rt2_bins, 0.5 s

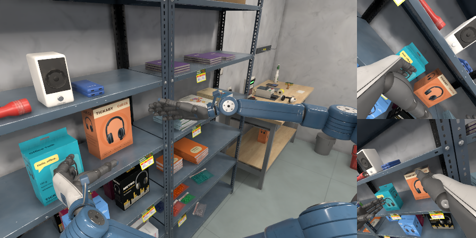R 642 561 1359, -45 74 -49, 79 59 16, 42, tips 79 147 105, 38 204 137, 6 217 145, -25 205 138, -57 175 121. L 473 825 1322, 96 -26 -6, -26 -97 4, 136, tips 21 16 175, 30 -145 178, 6 -149 178, -18 -150 173, -39 -144 148. Camera -164 589 1776, 90 -9 -42, -9 -100 1

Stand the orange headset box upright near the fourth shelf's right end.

0 128 128 128 128 128 128 177 128 128 128 128 128 128 128 128 128 128 128 128 128 128 128 210 82 136 121 115 140 0 128 128 128 128 128 128 128 128 128 128 128 128 128 128 128
